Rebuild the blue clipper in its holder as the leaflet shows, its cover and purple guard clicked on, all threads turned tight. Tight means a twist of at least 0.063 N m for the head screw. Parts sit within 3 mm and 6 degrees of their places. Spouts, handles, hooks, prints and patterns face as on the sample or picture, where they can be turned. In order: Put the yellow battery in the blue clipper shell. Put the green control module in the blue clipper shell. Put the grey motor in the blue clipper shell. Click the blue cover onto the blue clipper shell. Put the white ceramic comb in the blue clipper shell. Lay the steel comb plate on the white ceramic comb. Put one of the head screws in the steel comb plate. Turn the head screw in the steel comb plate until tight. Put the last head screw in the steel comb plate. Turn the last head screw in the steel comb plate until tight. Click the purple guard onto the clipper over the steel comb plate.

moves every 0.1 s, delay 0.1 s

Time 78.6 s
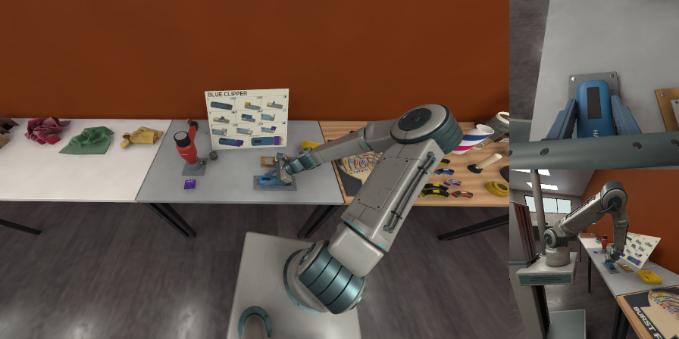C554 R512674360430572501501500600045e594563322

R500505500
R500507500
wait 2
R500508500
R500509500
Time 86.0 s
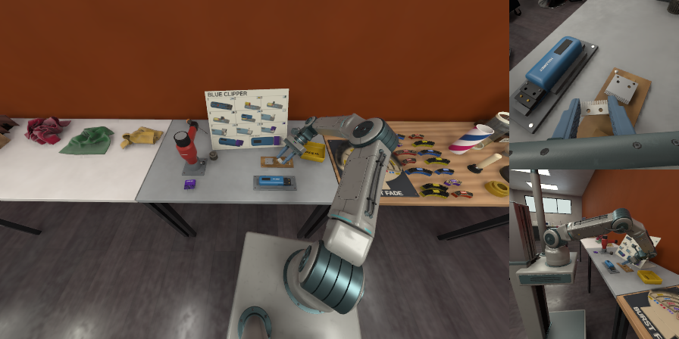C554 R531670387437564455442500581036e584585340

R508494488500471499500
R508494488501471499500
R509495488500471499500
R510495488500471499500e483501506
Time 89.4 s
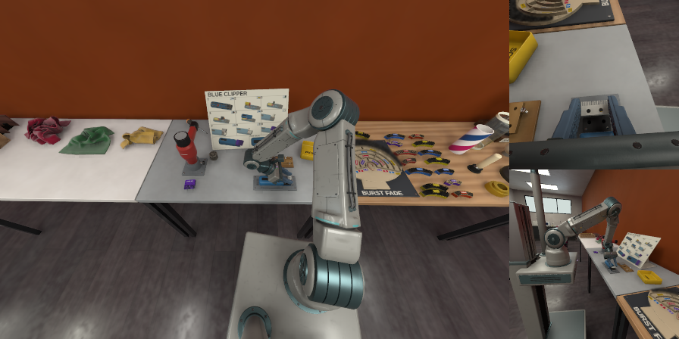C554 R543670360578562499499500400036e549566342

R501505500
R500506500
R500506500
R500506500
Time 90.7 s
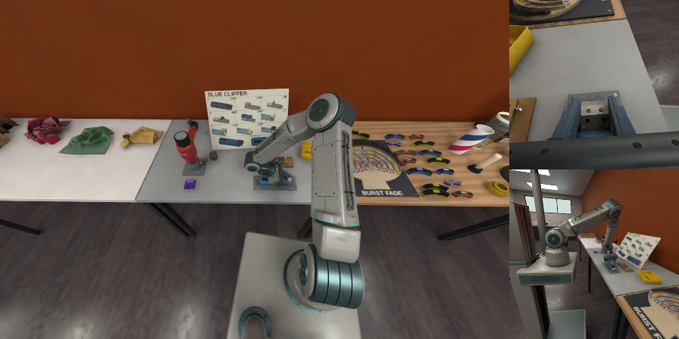C554 R543674359578562499499500400036e549568343

hold
hold
hold
R501497500500501500500
R501492500500504500500
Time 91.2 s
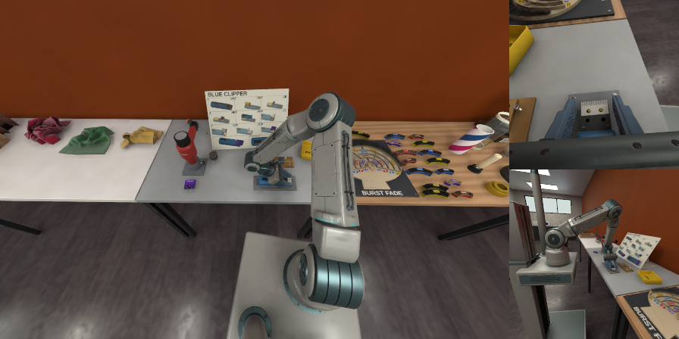C554 R543674359578562499499500400048e549568343

R500489500500510500500
R500490499500518500500
R500492499500525500500
R500493500500529500500e509509504
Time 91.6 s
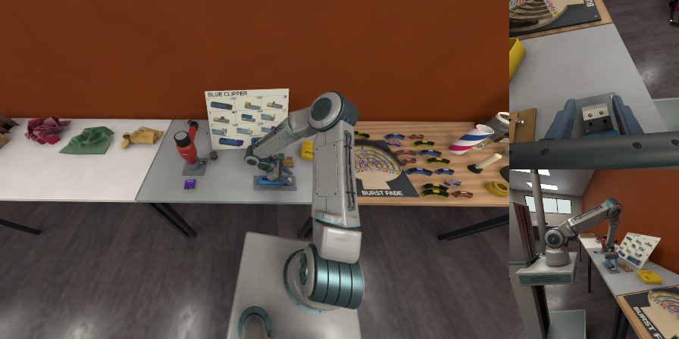C554 R543670359577562485482500402048e550567343

R499493500500530500500e510511504
R498493500500530500500e511511504
R497492500500529500500e511509503
R496492501500529500500
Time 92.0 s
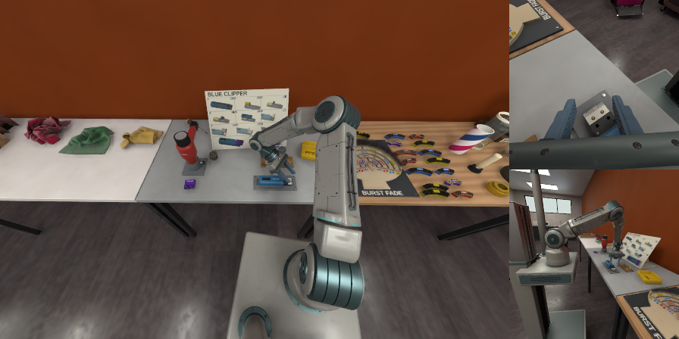C554 R542667359565562456444500417048e553570344

R496493502500530500500
R495493504500530500500
R495493504500530500500
R494493505500530500500
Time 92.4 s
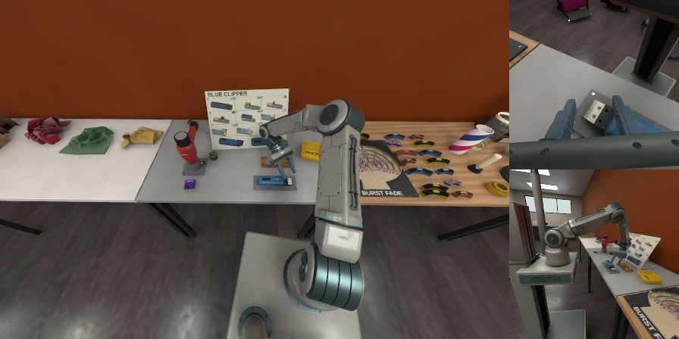C554 R540664361542562433415500447048e558574345

R493494506500530500500e517508499
R492494507500529500500e518508499
R492494508500529500500
R492494509500530500500
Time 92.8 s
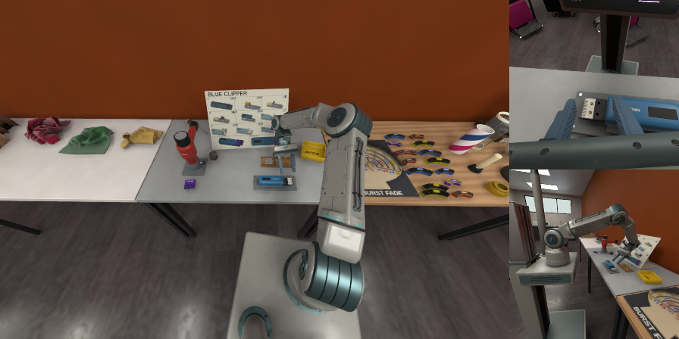C554 R537662363512562422401500485048e564576344

R491496510500530501519
R491497512500530501500
R490498513500530500500
R489498514500530500500
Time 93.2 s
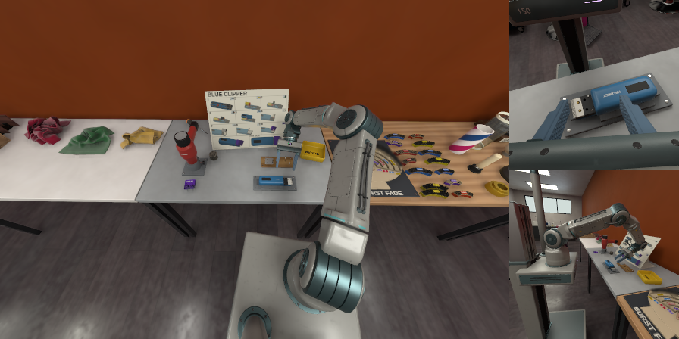C554 R533660368479562424404500526067e570577343

R489499515500530501500
R490500516501530501500
R490501517501529500500e520495489
R490502517500529500500
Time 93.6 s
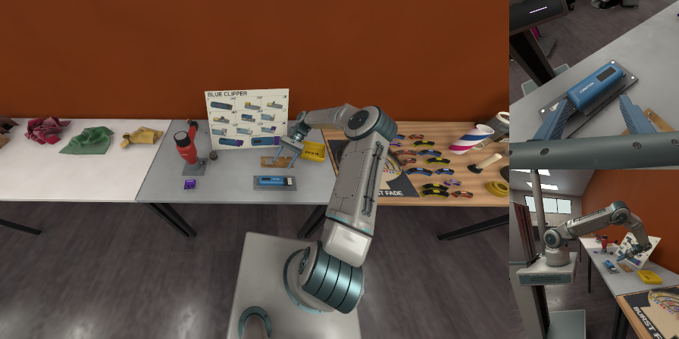C554 R529660374450562439423500563067e577575339

R490503518500530500500
R491504520501530500500
R491505520501530500500
R491507521501530500500
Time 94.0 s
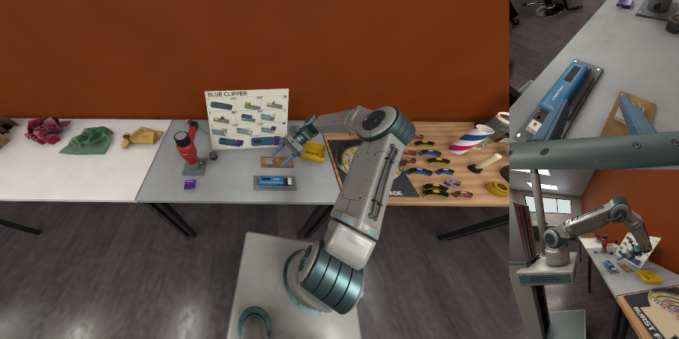C554 R525661382430562464454500589067e584573335

R492509522501529500500
R492510521501528500500
R494510518500524500500
R496507513500517500500
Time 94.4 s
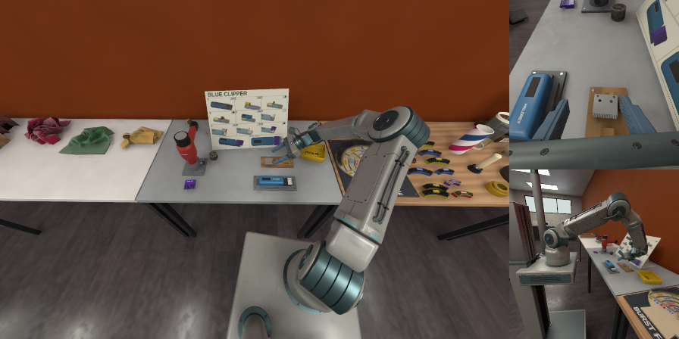C554 R521665390422562494492500600067e588570331

R498504508500510500500
R500502504
hold
R500500500
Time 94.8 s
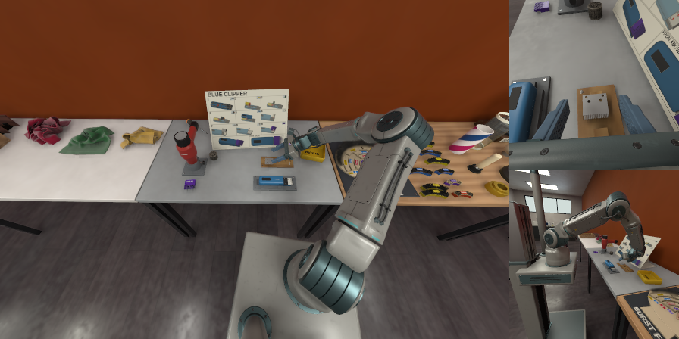C554 R521667393422562504505501600067e590570330

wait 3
R497505500
R494511500
R490517500
R490519500
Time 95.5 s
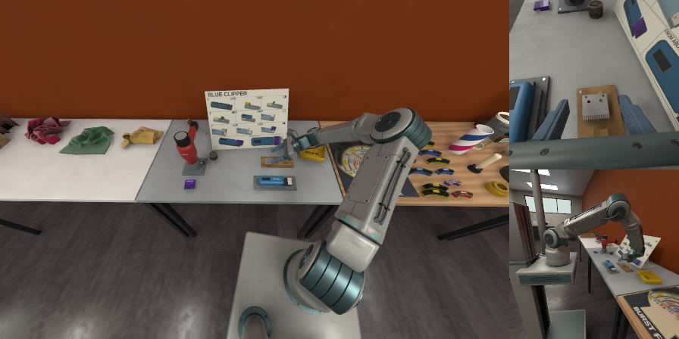C554 R520669393422562503505500600067e589572331

R491518500
R493514501
R496508501
R499503500
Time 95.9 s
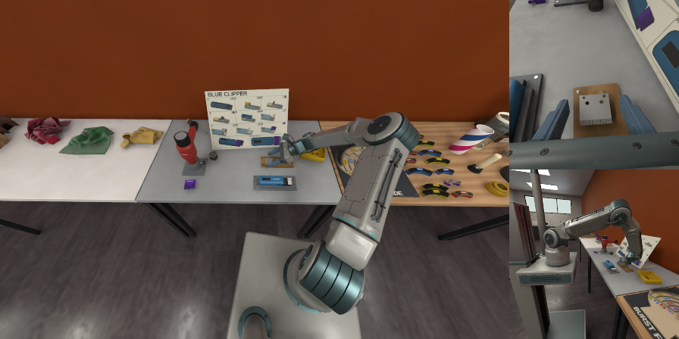C554 R516675393422562503505500600067e589577334

hold
R501499500500499500460
R500499500500499500460
R500500500500500500460
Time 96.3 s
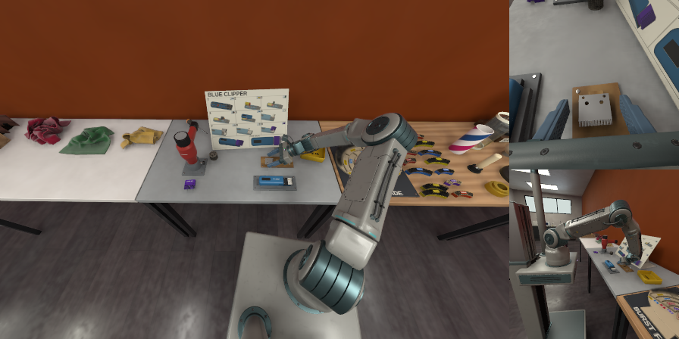C554 R516676393422562503504500600059e588577335

R500500499500500500490
R500500500500500500490
R500500500500500500490
hold
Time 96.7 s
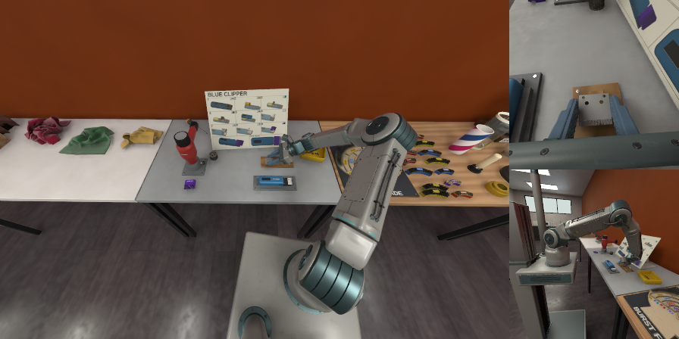C554 R516676393422562503504500600041e588577335

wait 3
R502493497
R506486492500500499500e506487490
R515479480500500498500
R523477467500499498500
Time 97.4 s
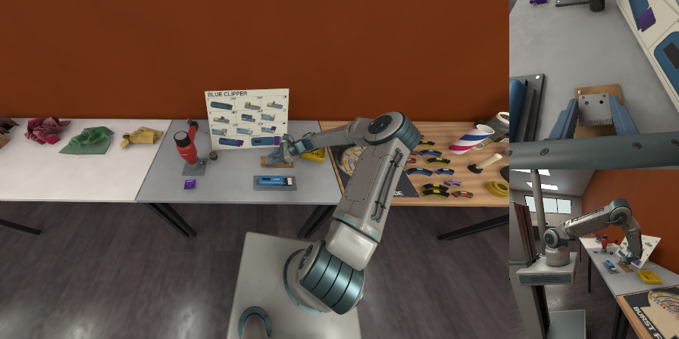C554 R517674391422563503504500600041e589575333

R528476456500498498500
R528479450
R525490448500498500500
R520501451500498502500
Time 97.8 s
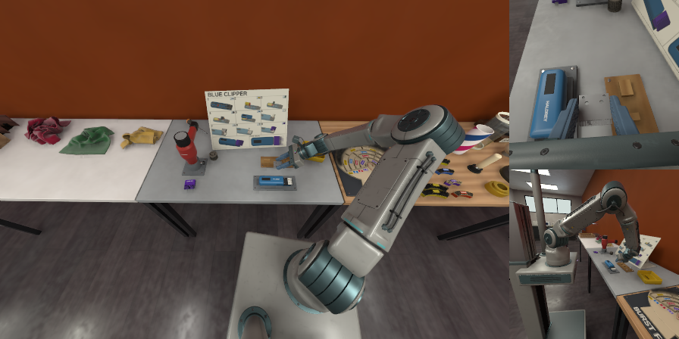C554 R527665376424565502503500600041e596562320

R514509463
R508510476500498502500
R503508488
hold
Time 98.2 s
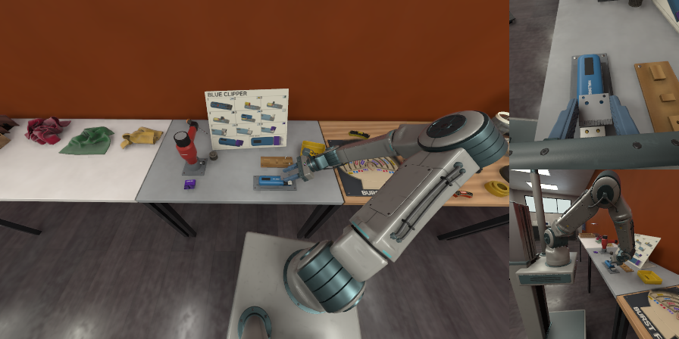C554 R533666361423563501501499600041e603560311

hold
hold
hold
hold
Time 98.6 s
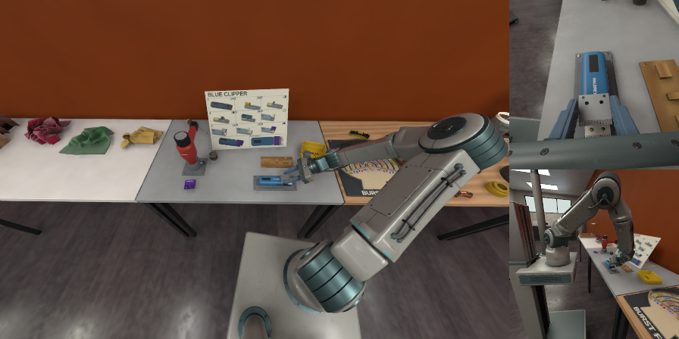C554 R533667359422563500500499600041e603561311

R502500500
R504500500500501500500
R506500500
R506500500
R506500501
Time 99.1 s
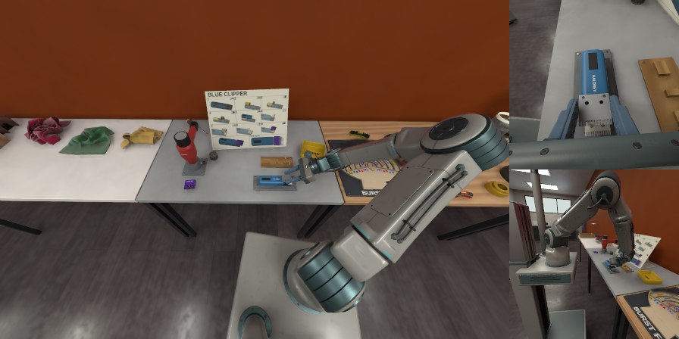C554 R535668359422563501501499600041e604561310

R506501501
R505503500
R503505499
R502506500
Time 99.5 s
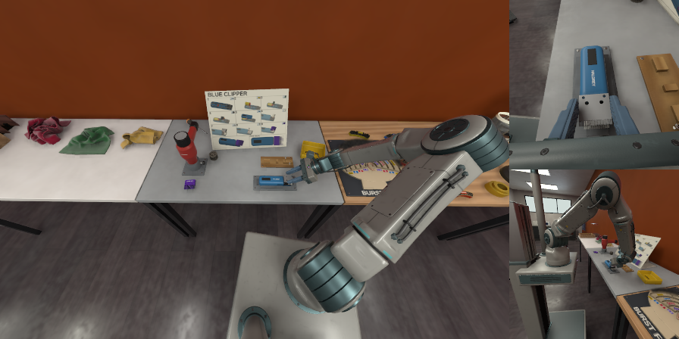C554 R537668360422563501501499600041e605561310

R502506500
R501506500
R501506500
R500506500
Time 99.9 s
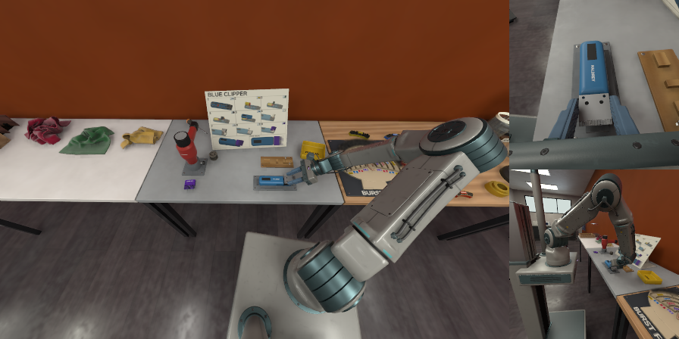C554 R538671360422563501501499600041e605563311

R500506500
R500506500
R500506500
R500505500
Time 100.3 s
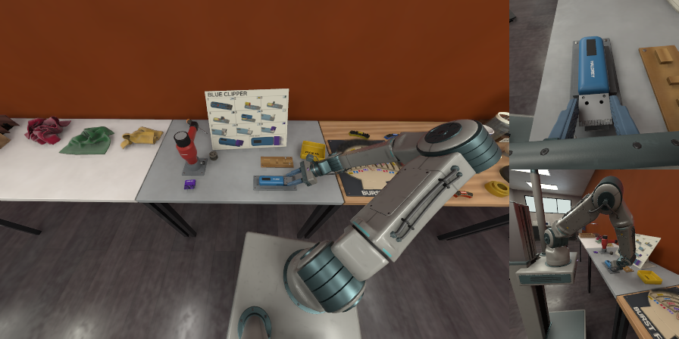C554 R538673360422563501501499600041e606565312

R500500500
hold
hold
hold
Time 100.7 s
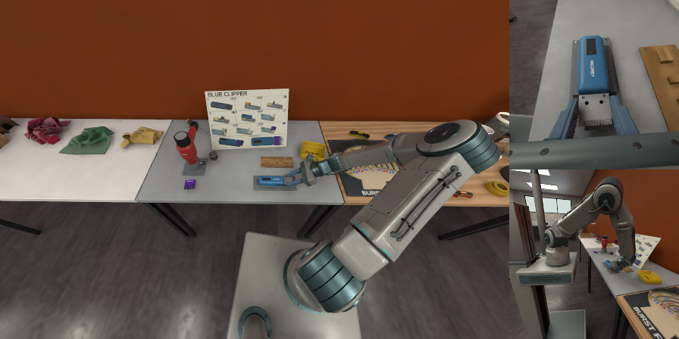C554 R538673360422563501501499600041e606565312

hold
hold
R500500500500500500512
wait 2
R500495502500499499500
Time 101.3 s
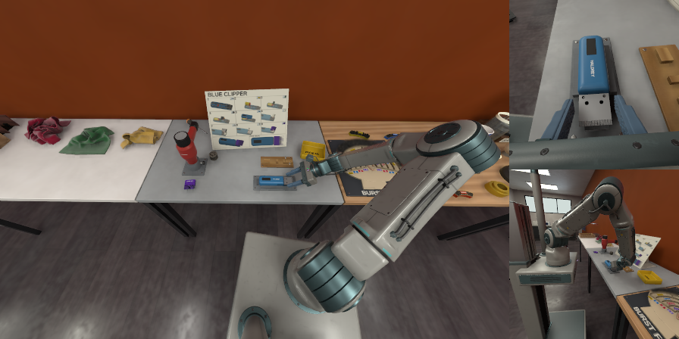C554 R538673360422563501501499600053e606566312

R500490505500498497500
R501488513500494491500
R502490522500490484500
R502492531501487479500
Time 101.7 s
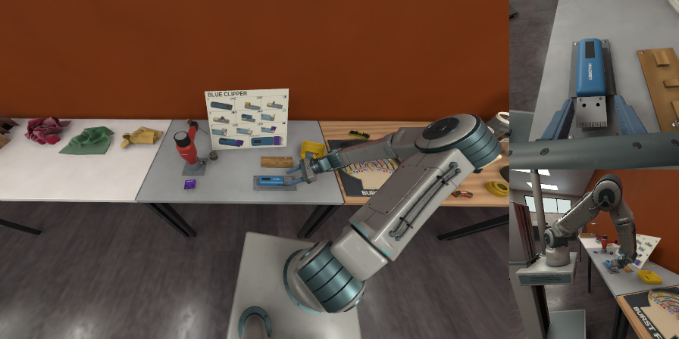C554 R538670363427569497495499600053e596558316

R502492535503486476469
R504493537504486476500
R504495539505486476500
R504499540507486476500
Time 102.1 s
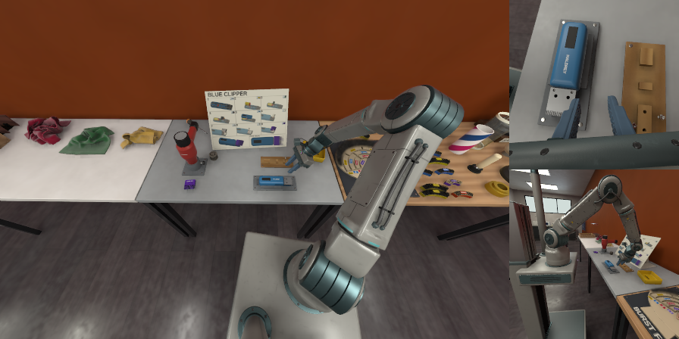C554 R539667375450586489479500598022e580552323

R504502541508486476500
R504503540509487477500
R505505538509488479500
R505504530508491483500
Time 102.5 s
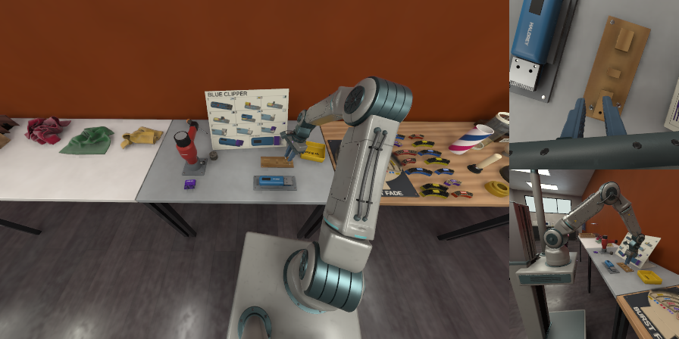C554 R541668391482598492460500592022e561552331

R504503521506494488500
R502502511503497493500
R501501504
hold
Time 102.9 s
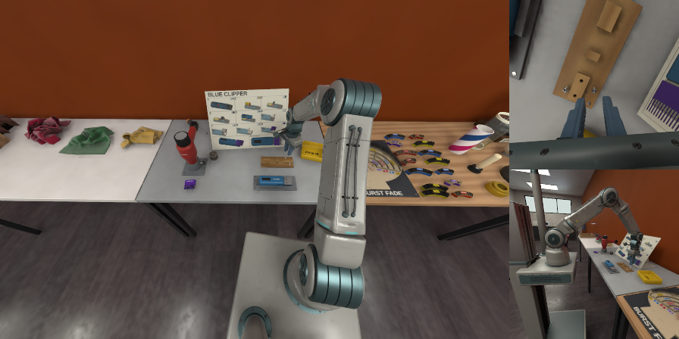C554 R542669401500600500452500588022e551554334

hold
hold
hold
R500509500e505505503
R501518499e505509506
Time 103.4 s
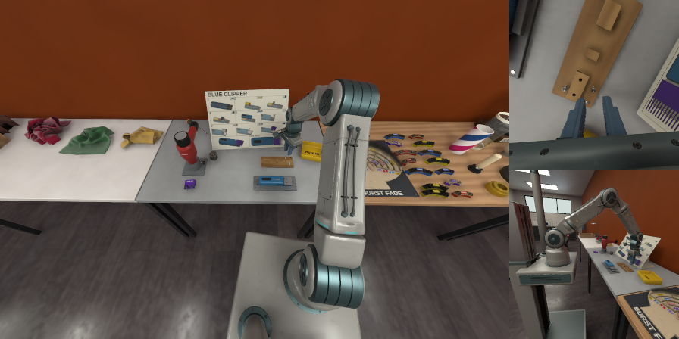C554 R542669401500600500452500587022e550554334

R501523499
R501520500
R499512500
hold
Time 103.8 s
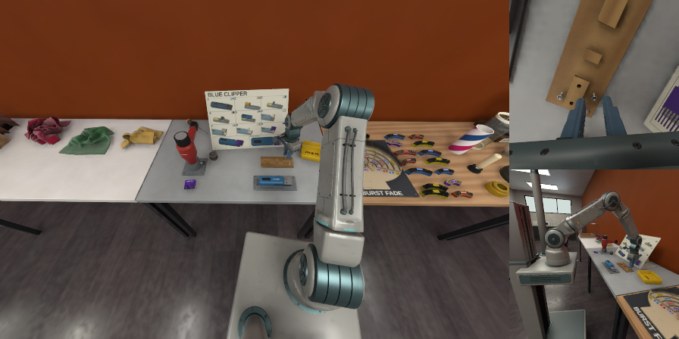C554 R542677400500600499452501587022e552558337

R500500500
R500500500501500500478
R500500500
hold
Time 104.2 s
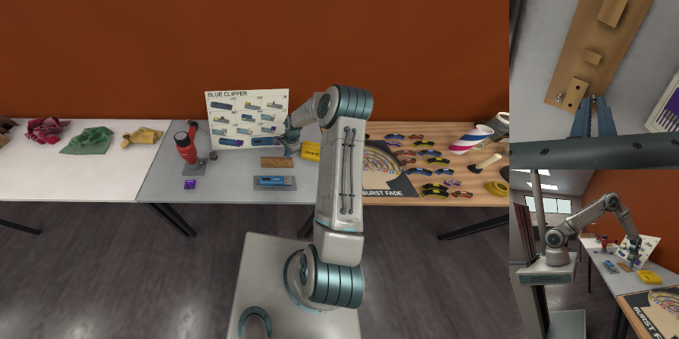C554 R542678401500600500452500587007e551559337

hold
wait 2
R500493496
R499486489
R498480472
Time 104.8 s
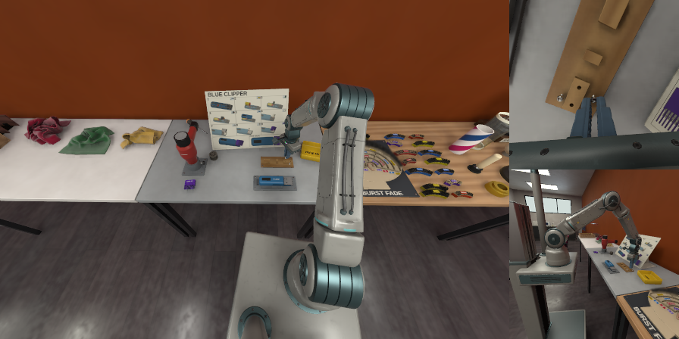C554 R542676400500600500452500587007e551558337

R496480455500500499500
R495482442
R494485437
R494493437
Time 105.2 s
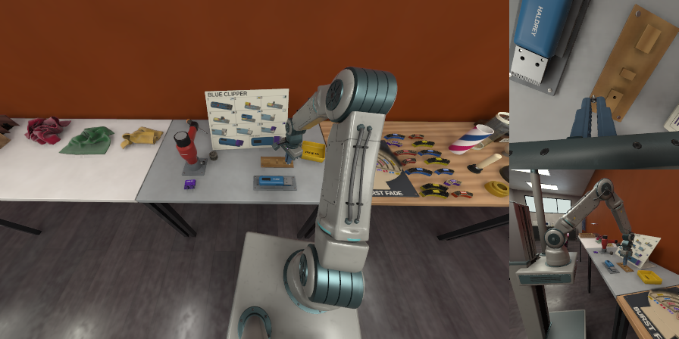C554 R541669381501600501452500587007e549545326

R494500442499499501500
R495506455
R496507470499500501500
R498505485499500501500
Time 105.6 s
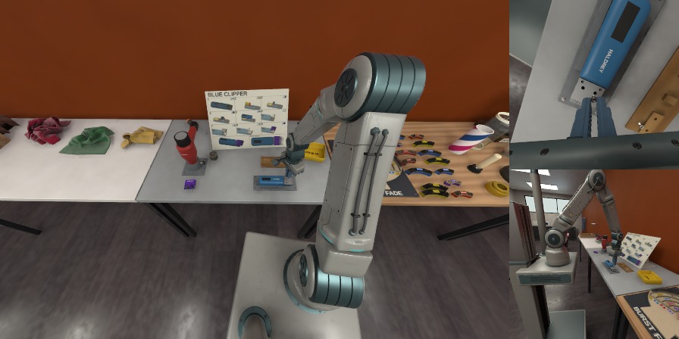C554 R538669359500600501451500587007e547535315

hold
hold
hold
hold
R501501500
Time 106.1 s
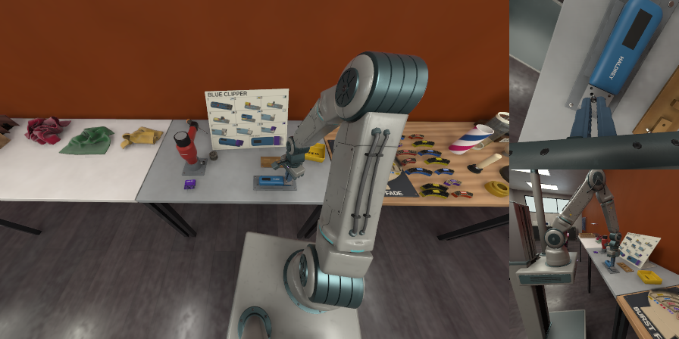C554 R538669358500600500451500587007e547535315

R502503499
R502505499
R501506499
R500506500
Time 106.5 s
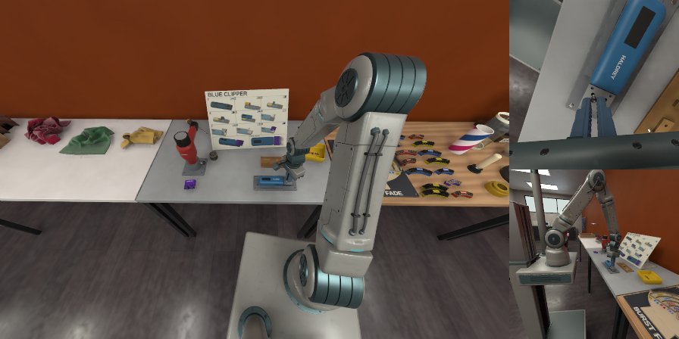C554 R539671358500600500451500587007e547535316

R500506500
R500506500
R500506500
R500506500
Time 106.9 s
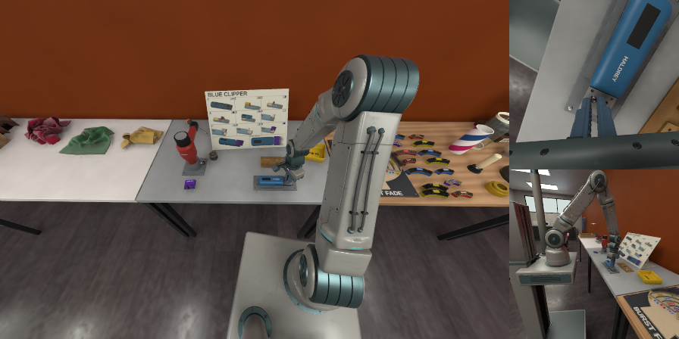C554 R539673358500600500451500587007e547537317

R500505500
R500500500
hold
hold
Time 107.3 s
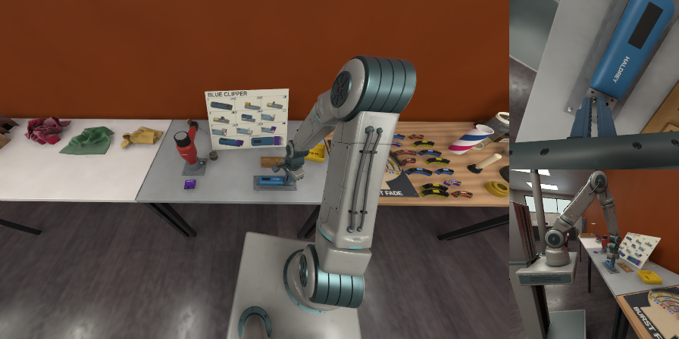C554 R539674358500600500451500587007e547537318

hold
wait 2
R501500499500519500500
R501500498500539500500
R500500497500550500500
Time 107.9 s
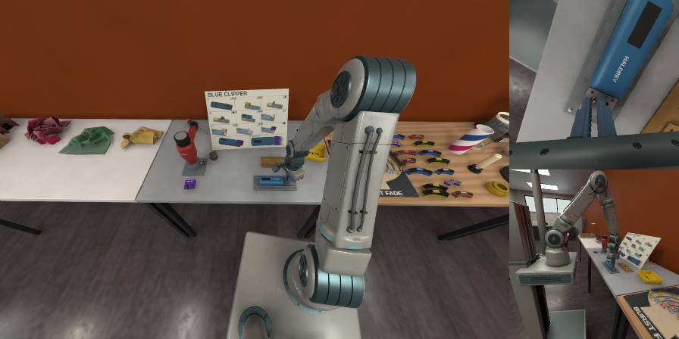C554 R539674358500600500458500591007e546537318

R500500497500550500500
R499500497500550500500
R499500497500550500500
R498500498500550501500
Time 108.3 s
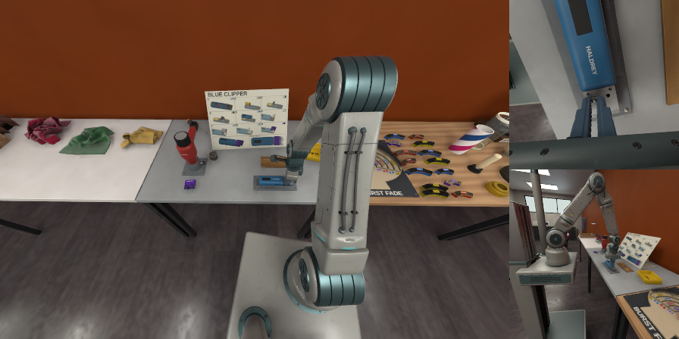C554 R539674357500600500526500597007e539537318

R498500498500542501510
R500500500500506500505
R501501502500465500500e515500502
R502501503500441500500
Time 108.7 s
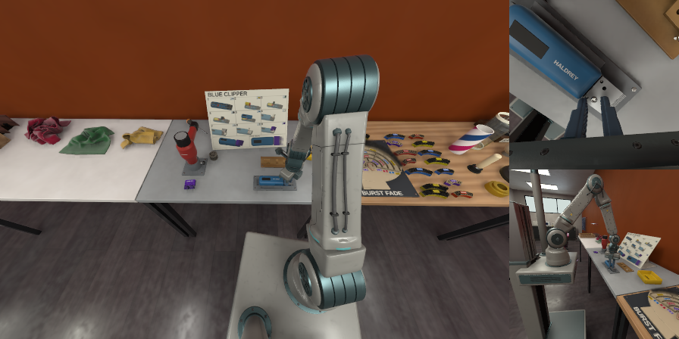C554 R539674356500600500568500573012e534537317

R502500503500435500500
R500500503500435500500
R500500504500436500500
R500500504500436500500e525503502
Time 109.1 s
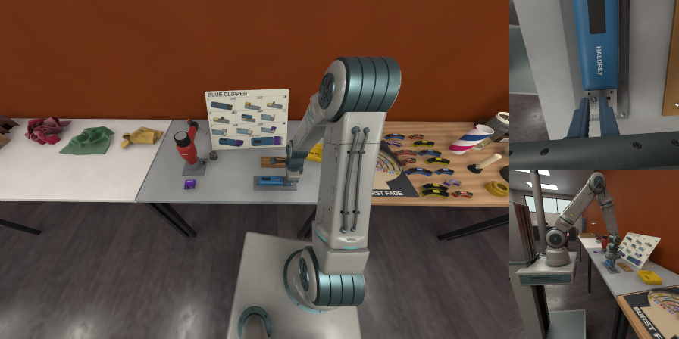C554 R539674357500600500490500599012e542537318

R499500503500444500488e522503501
R499500501500485500500
R501500498500531500500
R501500497500559500500
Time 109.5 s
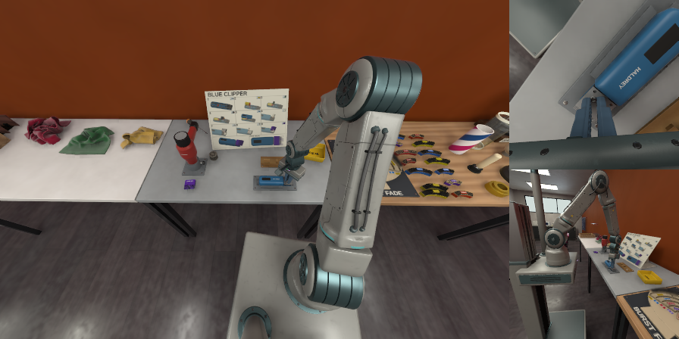C554 R539674358500600500431500572007e549538318

R500500496500565500500
R500500496500565500500
R499500496500564500500e481499499
R498500497500564501500
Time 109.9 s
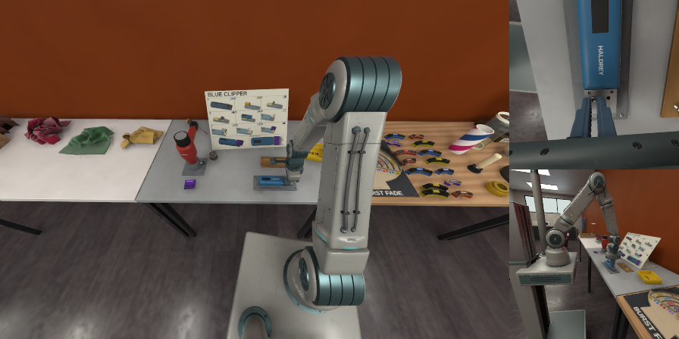C554 R539674357500600500508500600007e540537318

R498500498501556501510
R499500500500515500505
R500500501500469500500
R502500503500441500500
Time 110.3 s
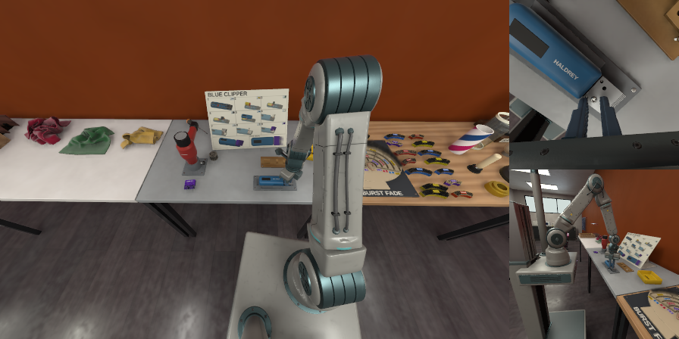C554 R539674356500600500567500574012e535537317

R502500503500436500500
R501500504500435499500
R500500504500436499500
R499500503500436500500e525503502
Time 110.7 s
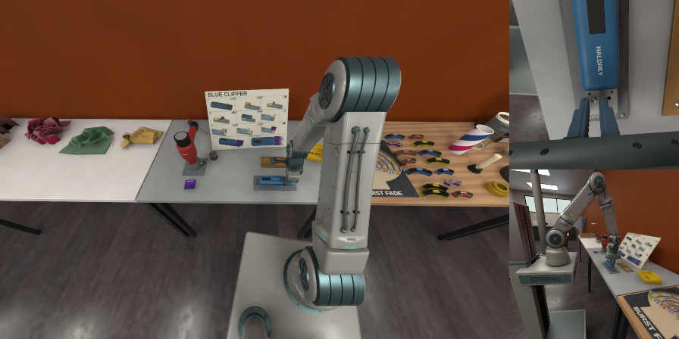C554 R539674357500600500490500599012e542537318

R499500502500444500488
R500500501500485500500
R501500499500531500500
R500500497500559500500
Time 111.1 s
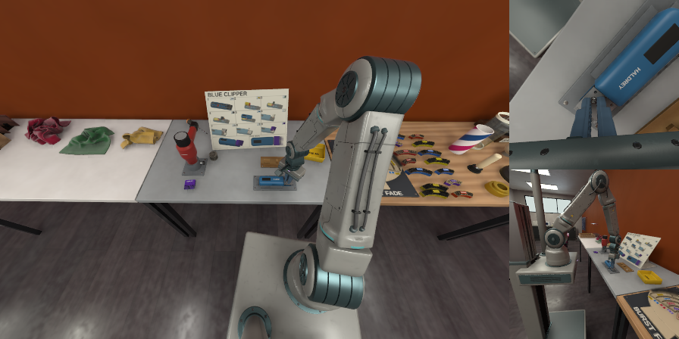C554 R539674358500600500431500573007e549538318

R500500496500564501500
R500500496500565501500
R499500496500564501500
R499500497500564500500e481500498
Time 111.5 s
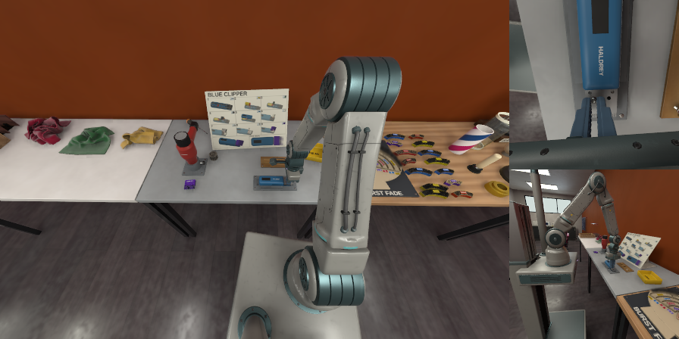C554 R539674357500600500508500600007e540537318

R498500497500556500510
R499500499500515500505
R501500501500469500500
R502500504500441500500
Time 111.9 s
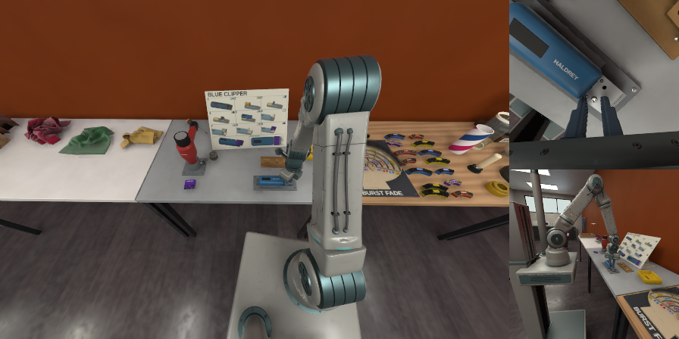C554 R539674356500600500567500574012e534537317

R502500504500436500500
R501500504500435500500
R500500503500436500500
R499500503500436500500
